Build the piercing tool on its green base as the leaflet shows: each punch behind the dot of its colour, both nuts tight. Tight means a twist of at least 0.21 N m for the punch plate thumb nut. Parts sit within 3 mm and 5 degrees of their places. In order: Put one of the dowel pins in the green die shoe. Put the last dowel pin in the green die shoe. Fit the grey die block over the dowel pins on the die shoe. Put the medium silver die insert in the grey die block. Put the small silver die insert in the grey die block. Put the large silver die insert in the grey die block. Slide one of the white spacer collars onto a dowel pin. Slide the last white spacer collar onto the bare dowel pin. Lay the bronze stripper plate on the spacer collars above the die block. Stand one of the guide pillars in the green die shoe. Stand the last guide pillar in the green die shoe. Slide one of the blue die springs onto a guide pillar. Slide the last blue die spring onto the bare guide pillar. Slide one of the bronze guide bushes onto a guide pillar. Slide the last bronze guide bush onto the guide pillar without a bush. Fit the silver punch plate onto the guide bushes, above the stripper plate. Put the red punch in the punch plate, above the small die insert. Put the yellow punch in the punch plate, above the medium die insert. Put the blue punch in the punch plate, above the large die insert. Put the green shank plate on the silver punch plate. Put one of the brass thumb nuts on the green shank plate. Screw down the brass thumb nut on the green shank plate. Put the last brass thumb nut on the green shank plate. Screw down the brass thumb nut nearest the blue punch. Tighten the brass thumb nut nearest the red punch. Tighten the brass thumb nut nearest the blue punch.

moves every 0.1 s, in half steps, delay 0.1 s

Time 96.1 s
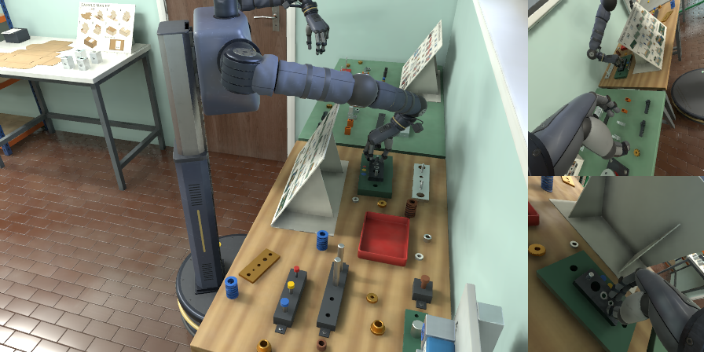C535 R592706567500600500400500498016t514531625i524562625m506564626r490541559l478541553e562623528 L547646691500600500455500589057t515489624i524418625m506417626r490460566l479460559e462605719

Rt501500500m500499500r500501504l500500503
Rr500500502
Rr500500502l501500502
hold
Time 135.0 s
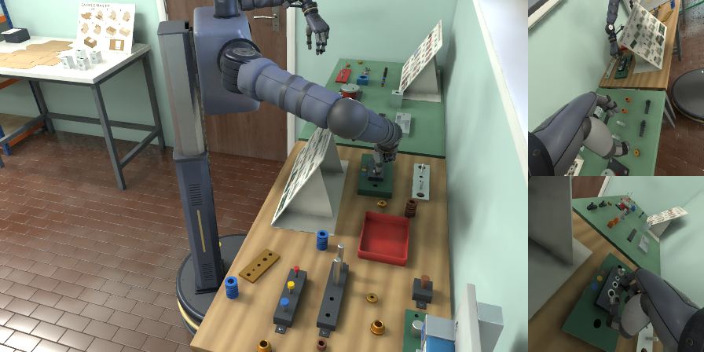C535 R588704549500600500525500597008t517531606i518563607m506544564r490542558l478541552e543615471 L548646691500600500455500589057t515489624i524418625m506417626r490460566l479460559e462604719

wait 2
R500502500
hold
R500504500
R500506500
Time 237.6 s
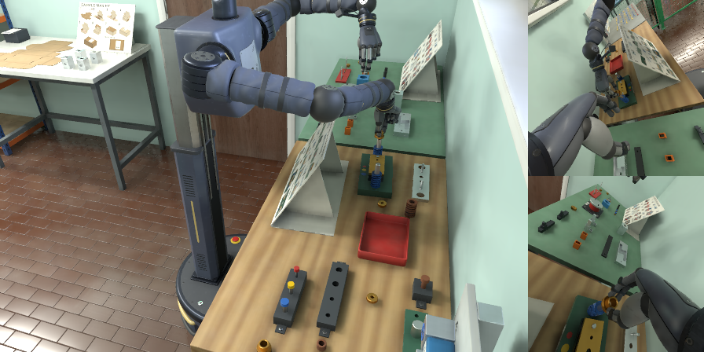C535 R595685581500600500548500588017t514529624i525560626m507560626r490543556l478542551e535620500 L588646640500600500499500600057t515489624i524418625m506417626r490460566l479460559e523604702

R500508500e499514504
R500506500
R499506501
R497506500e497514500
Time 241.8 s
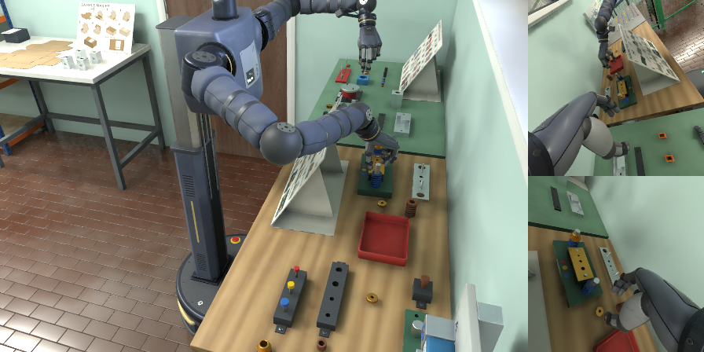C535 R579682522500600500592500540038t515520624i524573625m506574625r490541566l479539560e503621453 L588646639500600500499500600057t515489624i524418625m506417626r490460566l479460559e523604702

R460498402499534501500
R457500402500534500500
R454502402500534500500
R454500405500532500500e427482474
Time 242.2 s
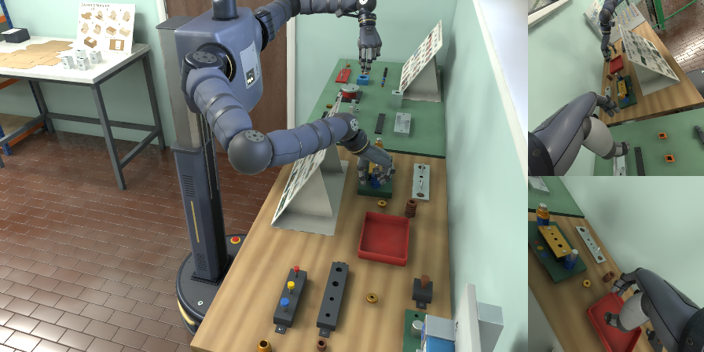C535 R570682500500600500599500515038t515520624i524573625m506574625r490541566l479539560e486620444 L588646639500600500499500600057t515489624i524418625m506417626r490460566l479460559e523605702

R453500406499532501500
R450498406499534501500
R446500407501534501500
R446500407500534500500
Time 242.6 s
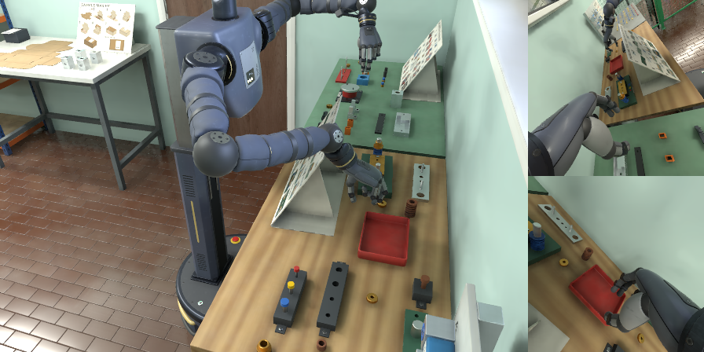C535 R560681479500600500599500489038t515520624i524573625m506574625r490541566l479539560e468617438 L588646639500600500499500600057t515489624i524418625m506417626r490460566l479460559e523604702

R446502407499534501500
R446506410499534501500
R444508412500534500500
R440512413500534500500
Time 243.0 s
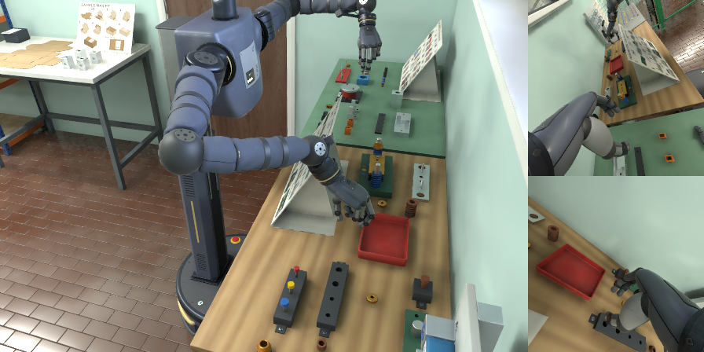C535 R547682459500600500593500464038t515520624i524573625m506574625r490541566l479539560e452613437 L588646639500600500499500600057t515489624i524418625m506417626r490460566l479460559e523604702

R436516414500532500500
R436518417500532500500
R436518417499534501500
R436518417499534501500
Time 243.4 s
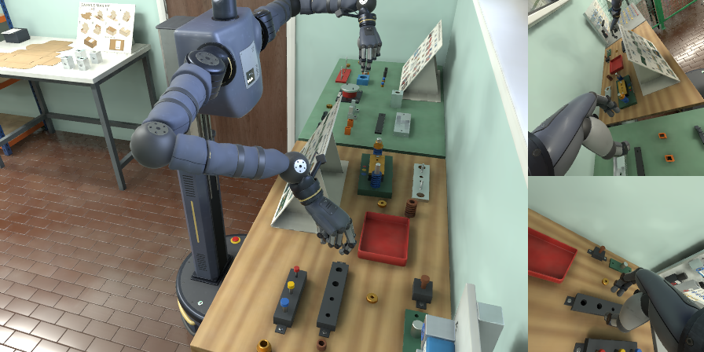C535 R534685440500600500581500441038t515520624i524573625m506574625r490541566l479539560e439609438 L588646639500600500499500600057t515489624i524418625m506417626r490460566l479460559e523604702

R434518419500532500500
R433518420500532500500
R430518420500532500500
R429518421500532500500
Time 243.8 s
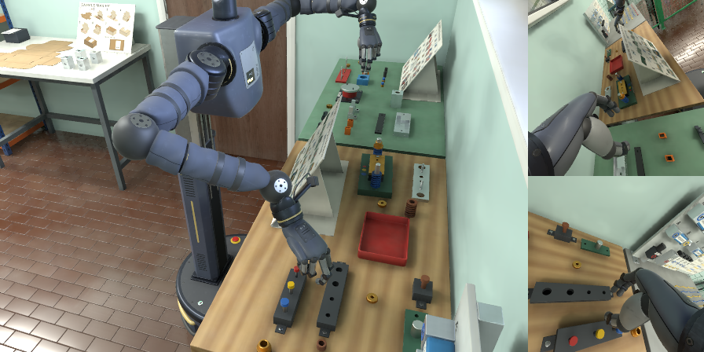C535 R519689422500600500564500423038t515520624i524573625m506574625r490541566l479539560e430606441 L588646639500600500499500600057t515489624i524418625m506417626r490460566l479460559e523604702

R429518424500534500500
R429520424499534501500
R429522427499530501500e486500506 Le499500501
R440536439500526500500
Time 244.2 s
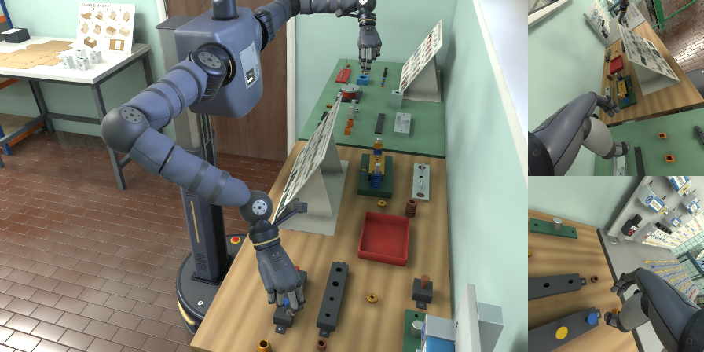C535 R503693404500600500542500409038t515520624i524573625m506574625r490541566l479539560e426603442 L588646639500600500499500600057t515489624i524418625m506417626r490460566l479460559e523604702

R457550453500520500500
R475552474499512501500
R492540491
R500522500
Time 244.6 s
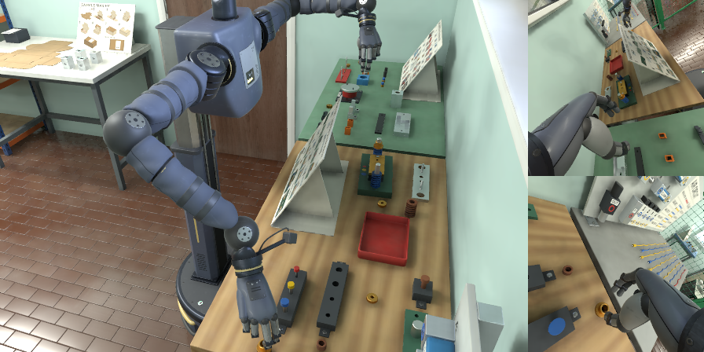C535 R493703394500600500528500404038t515520624i524573625m506574625r490541566l479539560e427605442 L588646639500600500499500600057t515489624i524418625m506417626r490460566l479460559e523604702

R499508501
hold
R500500500
hold
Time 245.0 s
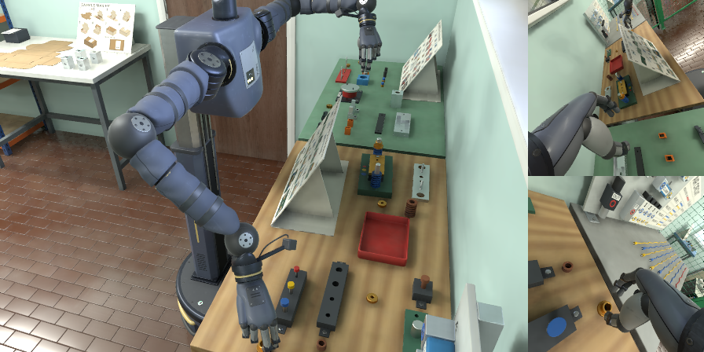C535 R493706394500600500528500404038t515520624i524573625m506574625r490541566l479539560e429606441 L588646640500600500499500600057t515489624i524418625m506417626r490460566l479460559e523604702

hold
hold
hold
R496516501
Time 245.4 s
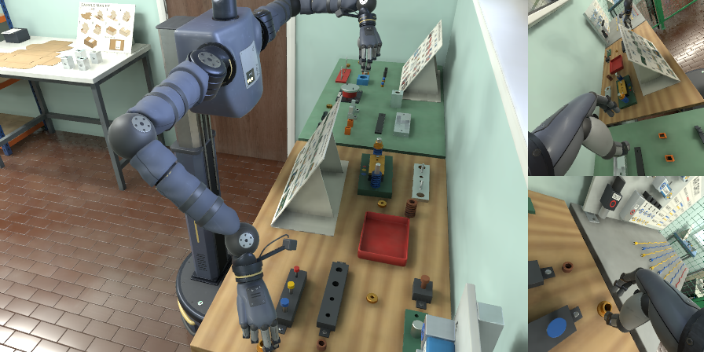C535 R493706394500600500528500404038t515520624i524573625m506574625r490541566l479539560e429606441 L588646639500600500499500600057t515489624i524418625m506417626r490460566l479460559e523604702

R491532503
R493536501
R497530500
R499518501
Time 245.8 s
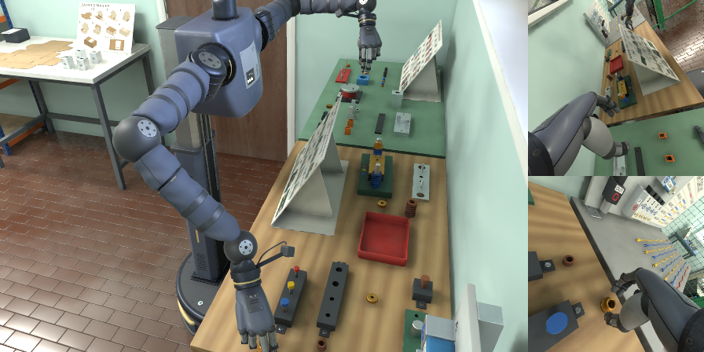C535 R492711394500600500528500404038t515520624i524573625m506574625r490541566l479539560e431608440 L588646639500600500499500600057t515489624i524418625m506417626r490460566l479460559e523604702

hold
hold
Rt500505500i500497500m500496500
Rt500506500i500496500m500495500
Rt500506500i500496500m500495500
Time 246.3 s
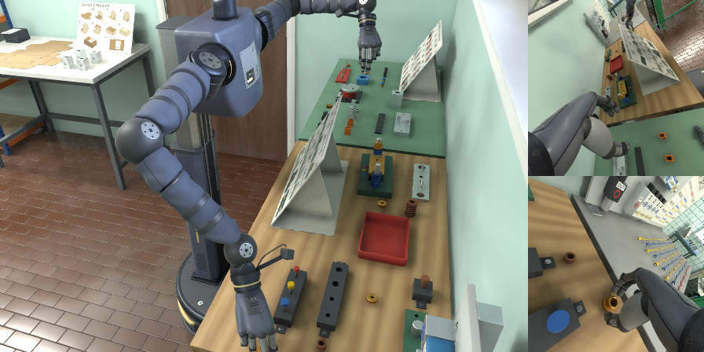C535 R492714394500600500528500404037t515521624i524573625m506573625r490541566l479539560e432609440 L588646640500600500499500600057t515489624i524418625m506417626r490460566l479460559e523604702

Rt500505500i500496500m500495500
Rt500504500i500496500m500495500
Rt500504500i500496500m500495500
Rt500504500i500496500m500495500
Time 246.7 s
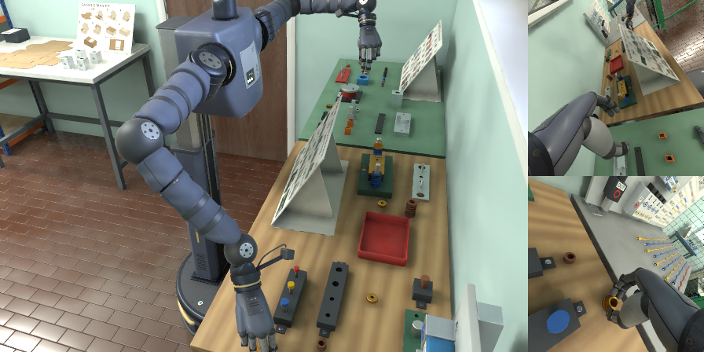C535 R492714394500600500528500404024t515528625i524567625m506566626r490541566l479539560e432609440 L588646639500600500499500600057t515489624i524418625m506417626r490460566l479460559e523604702

Rt500502500i500496500m500495500
Rt500499499i500496500m500500499
Rt500503499i500501500m500498499
Rt501508498i500499499m500497498r500500499l500500499
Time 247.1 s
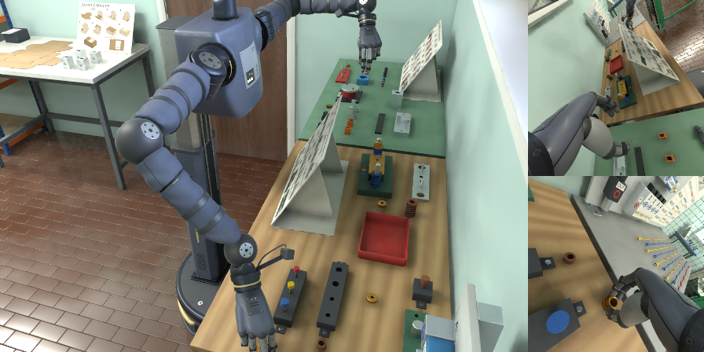C535 R492714394500600500528500404020t515528625i524563625m506563626r490541566l479539560e432609440 L588646639500600500499500600057t515489624i524418625m506417626r490460566l479460559e523604702

Rt501513497i499498499m500494498r500500497l501500497
Rt501510498m500495499
Ri499496499r500500497l501501497
Rt500508498m500495498r500500497l501500497
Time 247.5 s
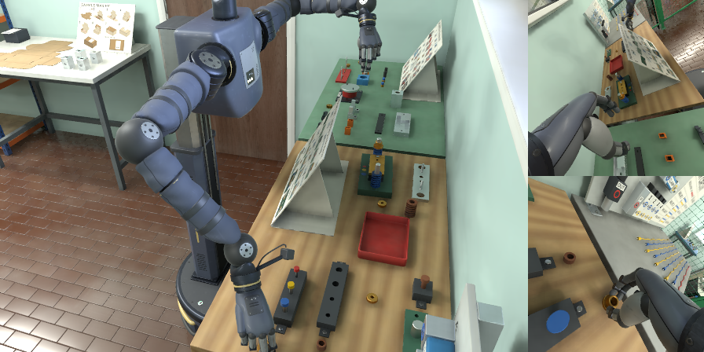C535 R492714394500600500528500404017t515531624i523564625m506563626r490541564l479539557e432609440 L588646639500600500499500600057t515489624i524418625m506417626r490460566l479460559e523604702

Rr500500497l500500498
Rt500509498r500500497l500500498
R500496500r500500497l500500498
R500482500l500501498
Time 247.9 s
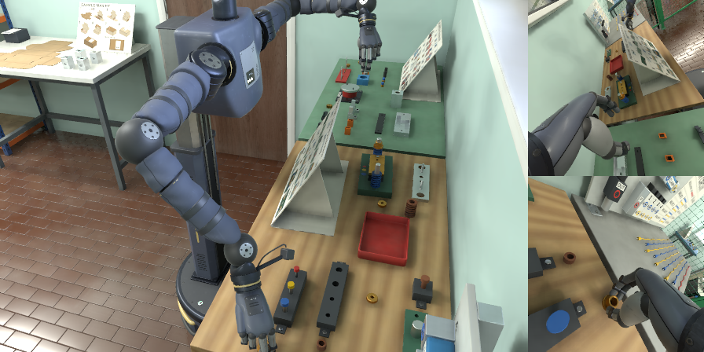C535 R492714394500600500528500404017t515531624i523564625m506563625r490540560l479539554e432609440 L588646639500600500499500600057t515489624i524418625m506417626r490460566l479460559e523604702

R500466500t500510497m500495498r500501497l500501498
R500462500
R500468500t500511497i499495499m500494498l500501499
R499480499t501511497r499501499l500501499
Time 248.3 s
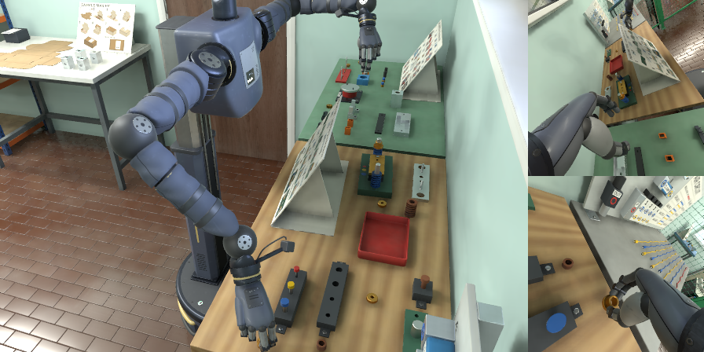C535 R492707394500600500528500404017t515531624i523564625m506563625r490541557l479540552e429606441 L588646639500600500499500600057t515489624i524418625m506417626r490460566l479460559e523604702

hold
Rr499501499
Rr500501499
R501496501
R506478503501498499500
